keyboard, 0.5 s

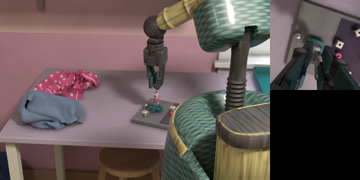R 78 724 1609, 3 100 7, 92 0 -40, 17. Camera 870, 0 43 90, 100 1 0

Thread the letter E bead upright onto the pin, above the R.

> f20 x8
